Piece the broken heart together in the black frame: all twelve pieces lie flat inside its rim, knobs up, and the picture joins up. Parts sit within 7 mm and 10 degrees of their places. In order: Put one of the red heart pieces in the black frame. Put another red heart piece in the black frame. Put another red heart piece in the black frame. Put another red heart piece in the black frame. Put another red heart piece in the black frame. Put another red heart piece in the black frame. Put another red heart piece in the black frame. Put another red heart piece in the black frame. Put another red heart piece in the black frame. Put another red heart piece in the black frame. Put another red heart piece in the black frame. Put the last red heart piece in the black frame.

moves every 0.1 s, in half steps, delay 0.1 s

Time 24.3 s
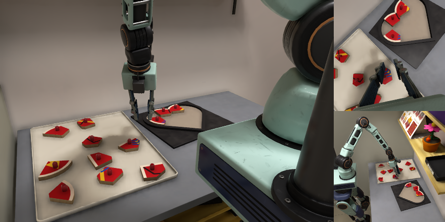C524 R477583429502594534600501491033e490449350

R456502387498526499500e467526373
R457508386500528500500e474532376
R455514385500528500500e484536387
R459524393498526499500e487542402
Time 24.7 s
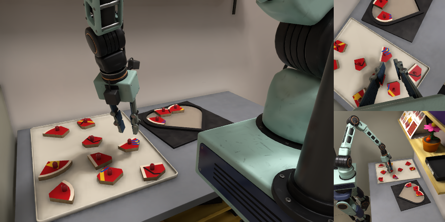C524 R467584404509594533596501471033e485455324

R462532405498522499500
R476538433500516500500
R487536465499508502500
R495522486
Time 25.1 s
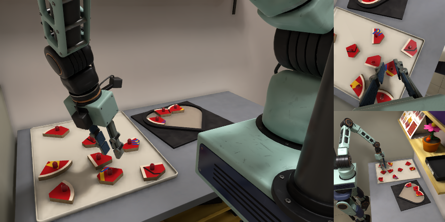C524 R460590386514594531591500457033e482464311

R498508496
hold
hold
hold
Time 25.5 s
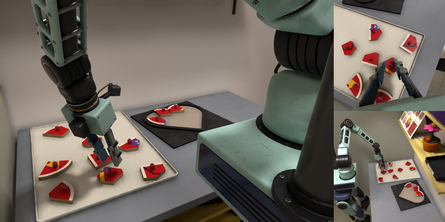C524 R460592385514594530590500457033e482464312

R498514496
R496528492502500501500
R495534494
R498530496500500500492
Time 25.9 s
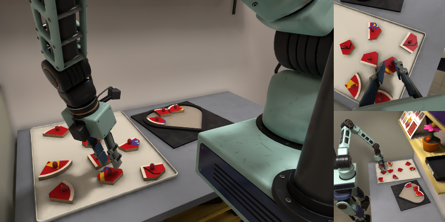C524 R459597384513594530590501457033e480467311

R500522500
R498512499499500502475
hold
hold
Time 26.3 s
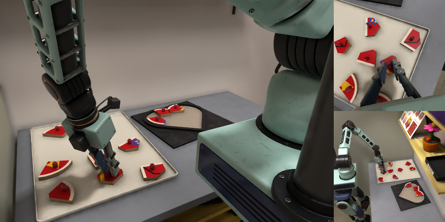C524 R459600384513594530590501457013e479469313

hold
R502498501
R502488501
R500476503500498500500
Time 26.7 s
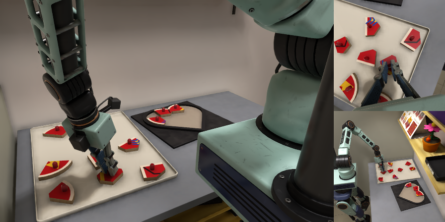C524 R459599384513595530590501457013e479468313

R508458516500488500500
R517448533500474500500
R530450556500456500500
R538458575500442500500
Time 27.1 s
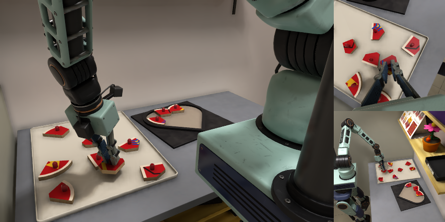C524 R463590391507594532597501475013e485457319

R542468583498436499500
R540476582498438499500
R536484571500444500500
R531488562499450502500
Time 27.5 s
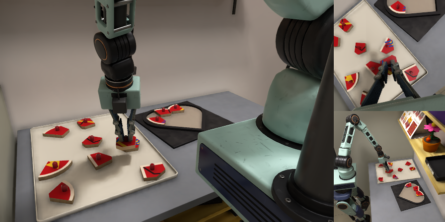C524 R471584407494594532599501516013e497442348

R529490558499454502500
R528492559499456502500
R527494556499458502500
R526494555499460502500
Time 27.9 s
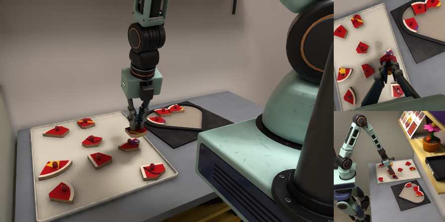C524 R478583421482594527585501553013e513438371

R526494558499460502500
R528496559500458500500e589510581
R530498563502456501500e591516575
R533500571500448503500e601528578
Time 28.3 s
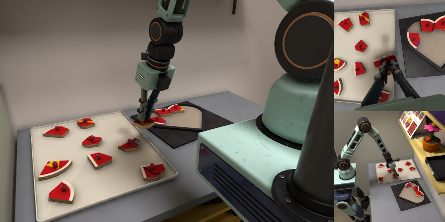C524 R484582434475595521564500577013e532440389

R538500582500440503500e613540582
R542502590500434503500e613554580
R543504591500434503500e599566571
R542510590503436502500
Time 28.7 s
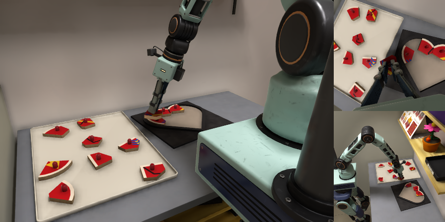C524 R493582452468594505520501598013e554451406

R542516590504436501500
R540524586504438501500
R536528578502444501500
R526534555502460501500
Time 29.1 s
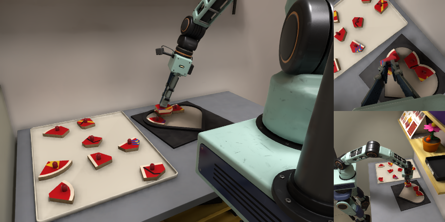C524 R500586469468594493479501598013e564471419

R516534532503478500500
R505522514503490500500
hold
R500500500503500500500
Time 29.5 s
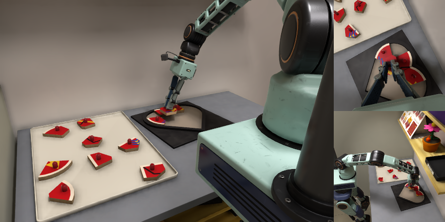C524 R503592475469594488464500593013e564478422

hold
R500498500500500500500
R500500500
R500502500
